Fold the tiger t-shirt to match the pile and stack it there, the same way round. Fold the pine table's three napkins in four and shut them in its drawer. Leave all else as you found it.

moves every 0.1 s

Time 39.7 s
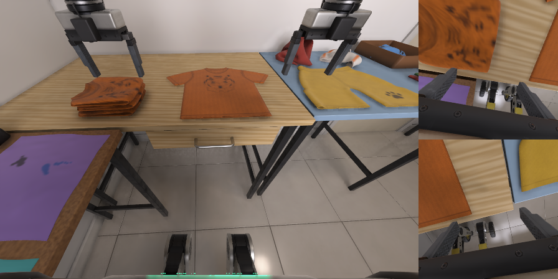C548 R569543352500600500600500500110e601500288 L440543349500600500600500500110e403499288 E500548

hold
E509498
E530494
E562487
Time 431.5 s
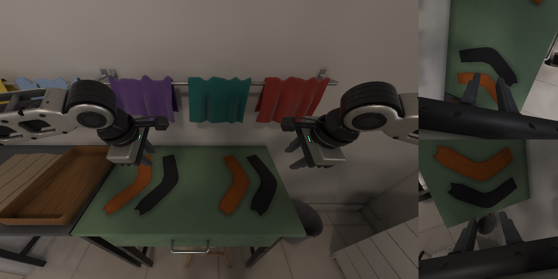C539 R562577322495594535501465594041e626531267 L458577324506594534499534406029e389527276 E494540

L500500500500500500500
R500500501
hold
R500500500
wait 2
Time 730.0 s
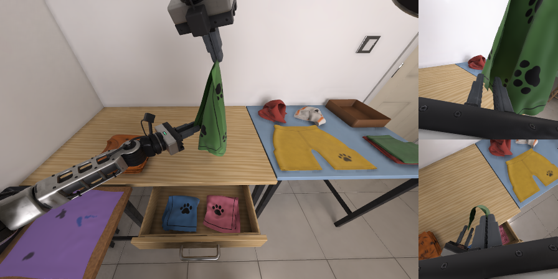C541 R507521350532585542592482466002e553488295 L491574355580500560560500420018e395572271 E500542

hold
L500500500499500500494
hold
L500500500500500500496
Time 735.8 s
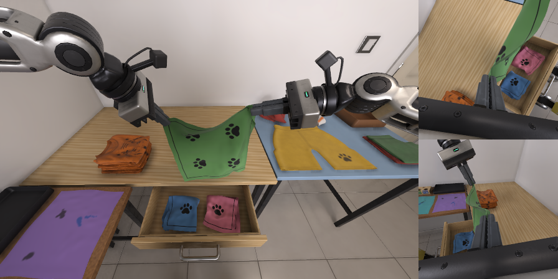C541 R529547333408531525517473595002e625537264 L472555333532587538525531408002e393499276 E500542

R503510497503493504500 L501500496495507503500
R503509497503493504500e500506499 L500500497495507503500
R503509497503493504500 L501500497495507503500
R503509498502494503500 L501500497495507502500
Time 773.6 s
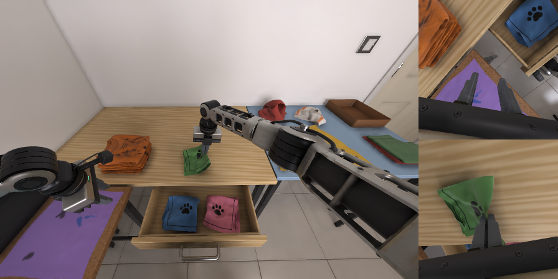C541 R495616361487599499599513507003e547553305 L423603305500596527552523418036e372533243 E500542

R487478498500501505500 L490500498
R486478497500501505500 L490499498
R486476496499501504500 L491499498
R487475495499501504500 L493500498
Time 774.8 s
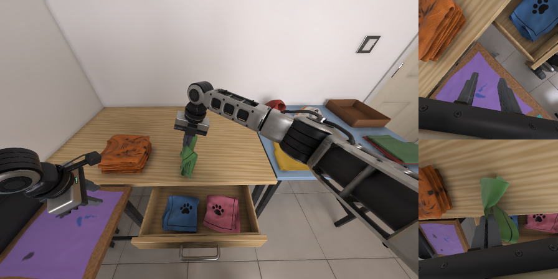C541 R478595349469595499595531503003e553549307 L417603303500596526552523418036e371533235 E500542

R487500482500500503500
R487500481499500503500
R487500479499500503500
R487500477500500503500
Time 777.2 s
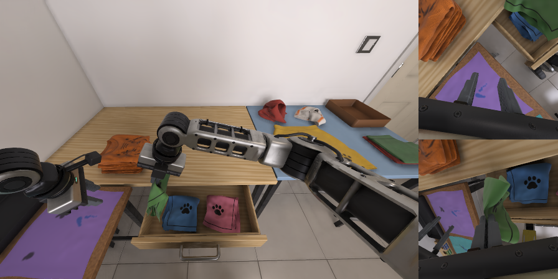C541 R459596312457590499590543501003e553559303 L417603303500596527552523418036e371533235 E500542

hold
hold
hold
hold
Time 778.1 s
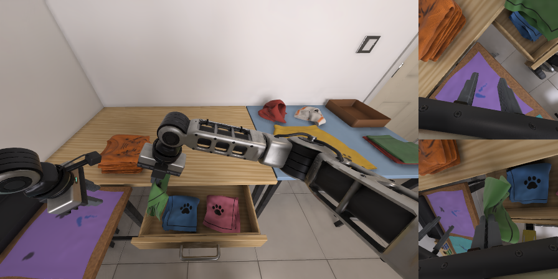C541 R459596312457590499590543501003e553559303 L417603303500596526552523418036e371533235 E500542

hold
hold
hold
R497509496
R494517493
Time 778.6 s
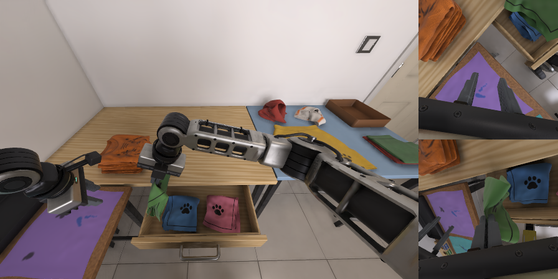C541 R459597311457590499590543501003e553560303 L417603303500596527552523418036e371533235 E500542

R494520494
R494519496
R495520497
R495519499
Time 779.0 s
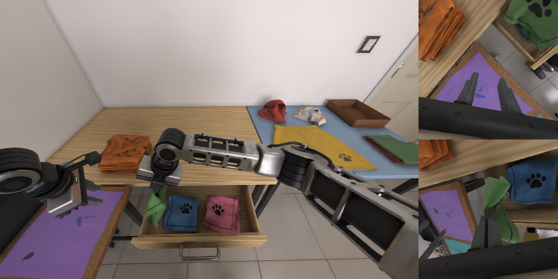C541 R456606309457590499590543501003e551564301 L417603303500596526552523418036e371533235 E500542

R496519500
R497518500
R498518500
R499517500
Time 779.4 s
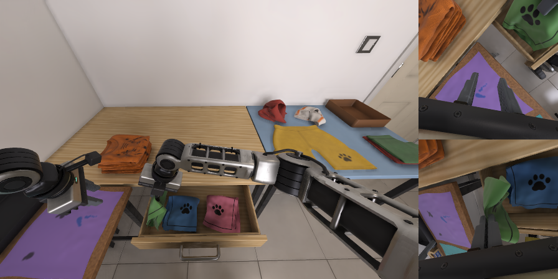C541 R455614309457590499590543501003e550568299 L417603303500596526552523418036e371533235 E500542

R501515500501500501500
R504513501501500502500
R508513501500500502500e512504498
R511513501499500503500
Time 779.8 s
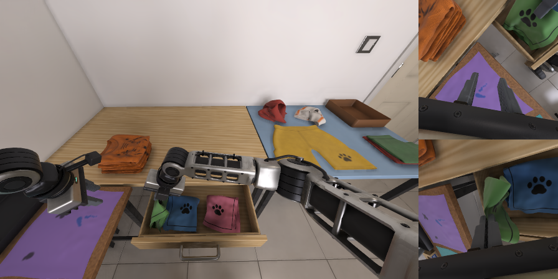C541 R457621310456590499590544501003e552571298 L417603303500596527552523418036e371533235 E500542

R513512501500500503500
R515512502500500503500
R515513502500500503500
R516513501500500504500
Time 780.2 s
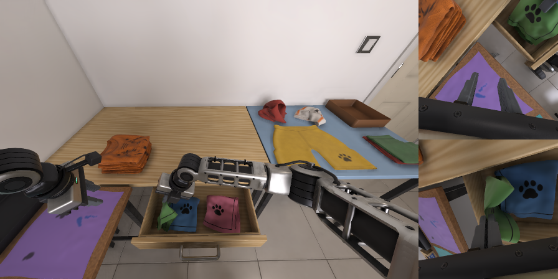C541 R463626310451587499587549501003e560574295 L417603303500596526552523418036e371533235 E500542

R515512501500500503500
R514512501500500502500
R513512501500500502500
R514513501500500503500
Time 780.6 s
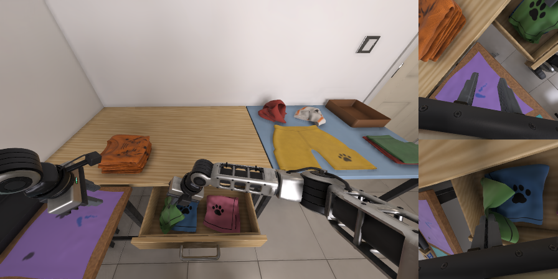C541 R469632311448585499585552501003e567577293 L417603303500596526552523418036e371533235 E500542

R514513501
R514514501499500502500
R514516501500500503500
R514518502500501504500
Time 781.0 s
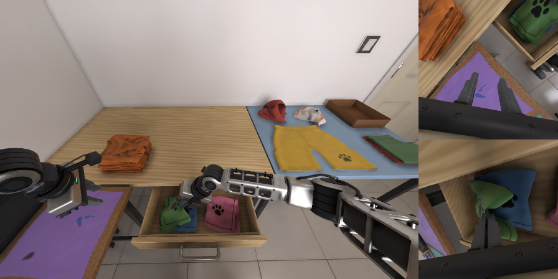C541 R475638311445583499583555501003e573579289 L417603303500596526552523418036e371533235 E500542

R515518501500500503500
R515517501500500503500
R513515501500500503500
R512512502500500503500e510501496
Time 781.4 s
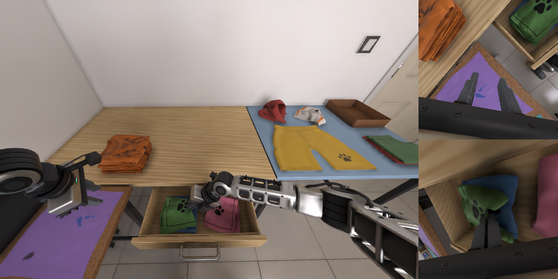C541 R481646312441581499581559501003e578582285 L417603303500596527552523418036e371533235 E500542

R511509501500500503500
R510507501
R506504500
hold
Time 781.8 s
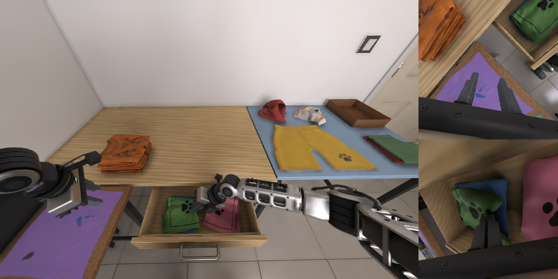C541 R485648312439579499579561501003e581582284 L417602303500596527552523418036e371533235 E500542

hold
hold
R500500500500500501510
R500499500500500501514
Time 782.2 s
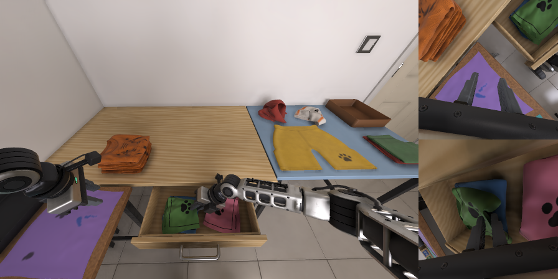C541 R486648312438579499579562501017e581582284 L417602303500596527552523418036e371533235 E500542

R501498500
R501497499500500500508
R502496500
R502496500
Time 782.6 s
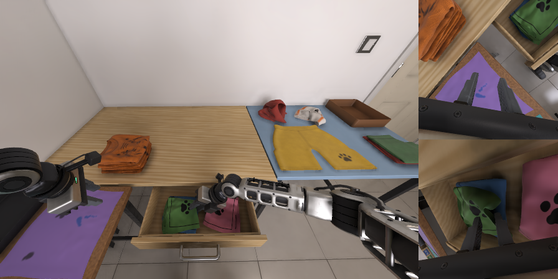C541 R486647312438578499578562501025e582581284 L417603303500596527552523418036e371533235 E500542

R506495500
R510495500
R512493501
R513492500
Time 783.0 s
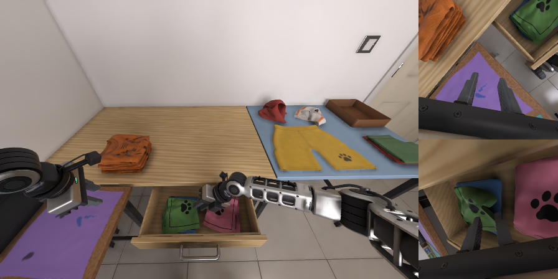C541 R490644312438579499579562501025e586580283 L417603303500596526552523418036e371533235 E500542

R511488500
R508485500
R506482500
R506480500
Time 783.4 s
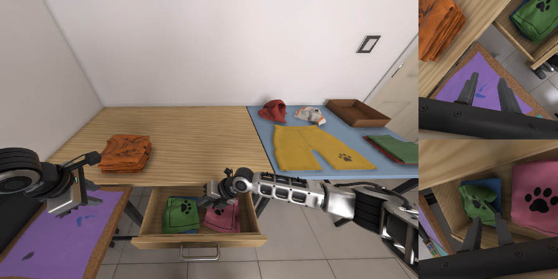C541 R494637312438578499578562501025e591577283 L417603303500596526552523418036e371533235 E500542

R505479501
R505482500500499499500
R504485498502494498500
R504487497504489496500e501487509
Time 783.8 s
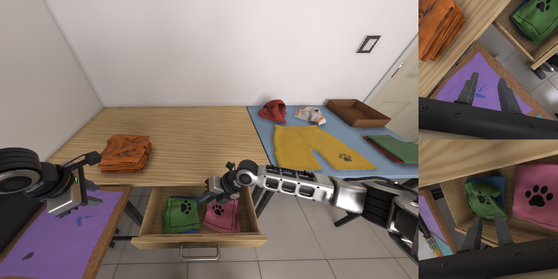C541 R496630312440580497580560507025e594573284 L417603303500596527552523418036e371533235 E500542

R504489495505487495500e500487510
R504490494505486495503e499489509
R505490492504486495500
R505490490505486495500
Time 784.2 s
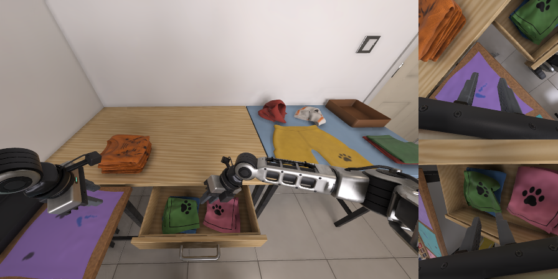C541 R498625309447585492580553528028e594568288 L417603303500596526552523418036e371533235 E500542

R504490489505486495500
R505491488505487495500
R505492486505487496500
R505493485505487495500
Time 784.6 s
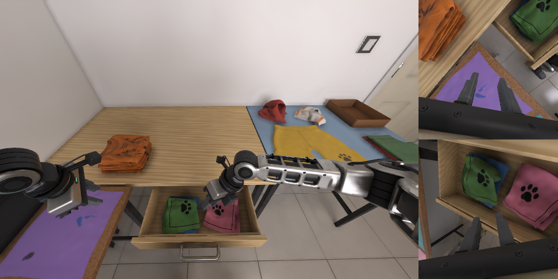C541 R500621303455589489576544548028e594565290 L417603303500596526552523418036e371533235 E500542

R505493485504486495500
R504494483504486495503
R504495482505487495500
R504496481505487495500
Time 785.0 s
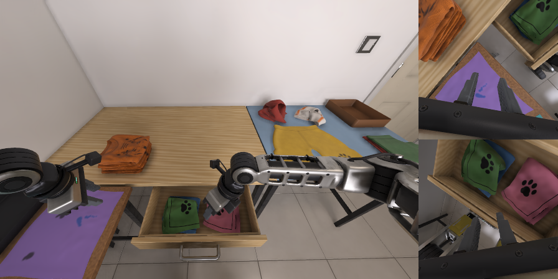C541 R502619295465593488567534566031e593562292 L417603303500596527552523418036e371533235 E500542

R505497480505486495500
R504498481504487496500
R502499488502492498500
R501500496501498499500
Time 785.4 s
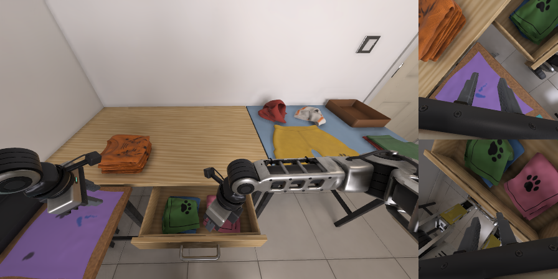C541 R504618289471595487558528577031e592561294 L417603303500596527552523418036e371533235 E500542

hold
hold
R497500506498506502500
R495500512497512504500
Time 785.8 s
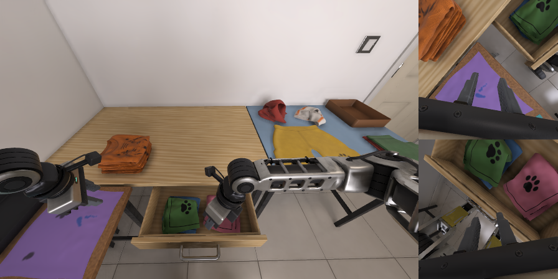C541 R503618291469594488562530572031e592561293 L417603303500596527552523418036e371533235 E500542

R495501513497514505500e506501496
R495501513498514506500
R495501513498514506500
R496502512497514505503
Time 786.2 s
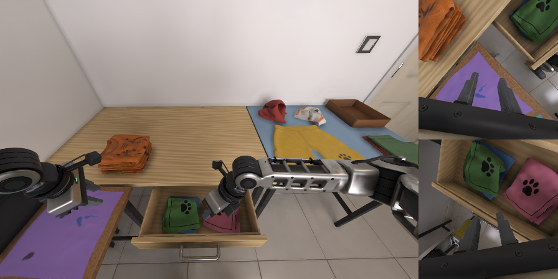C541 R501619296459591492573538556031e594563291 L417603303500596527552523418036e371533235 E500542

R495502512497514505500
R495502512497514506500
R496503511497514506500
R496504511498514505500
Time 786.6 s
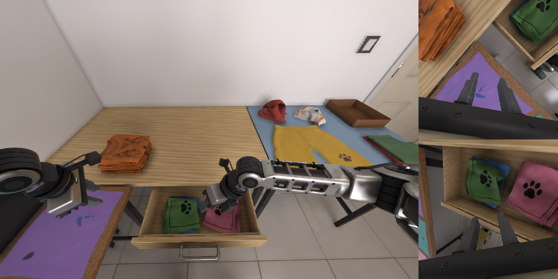C541 R499620301451587497580547538034e596566288 L417603303500596527552523418036e371533235 E500542

R495504510498514505500
R495504509497514505500
R496504510497514505500
R496504509498514506503
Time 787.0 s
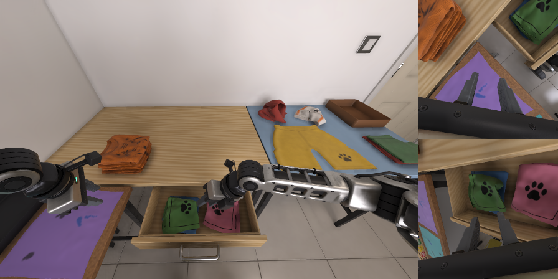C541 R497622306445583505582554518035e597569285 L417603303500596526552523418036e371533235 E500542

R496505508498514506500
R496505508497514505500
R496506508497514505500
R496506507498514505500
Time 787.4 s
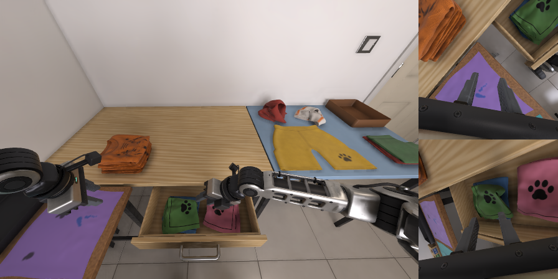C541 R495624309440579514579561498037e597574281 L417603303500596526552523418036e371533235 E500542

R496507506498514505500
R496507506497514506500
R497507506497514506500e498511489
R497507505497514505500e497512489
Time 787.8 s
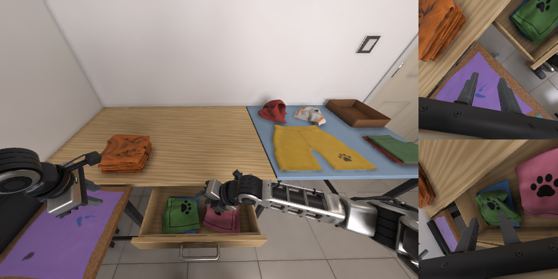C541 R494627312438575524572567479037e596580276 L417603303500596527552523418036e371533235 E500542

R497507504498514505500e496514486
R498508503498513505500
R497511502499508503500
R497514501
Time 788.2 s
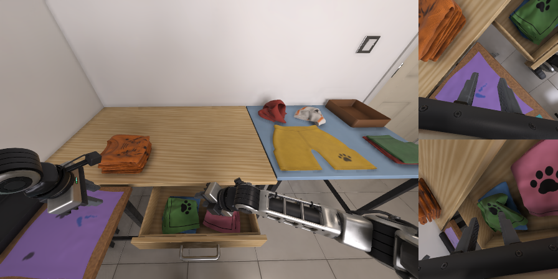C541 R492631313438572531564570467037e594585270 L417603303500596527552523418036e371533236 E500542

R497517501500501500500
R497520501
R497521500
R497521500
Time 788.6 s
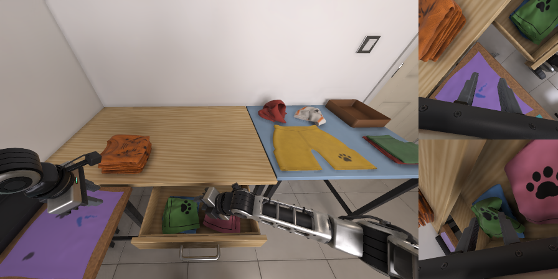C541 R491640313438572532564569467037e591588269 L417603303500596526552523418036e371533235 E500542

R496521501
R494521502
R493518503
R493514503
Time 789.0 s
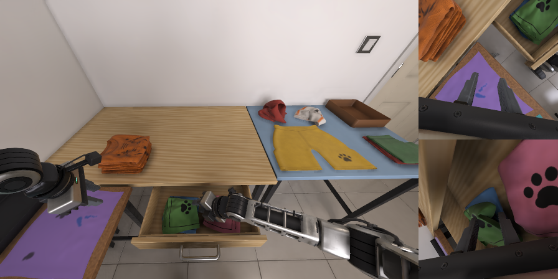C541 R488648314438572532564570467037e587591268 L417603303500596526552523418036e371533235 E500542

R493509503e491502505
R492505503
R492502504500501500500
R491502503
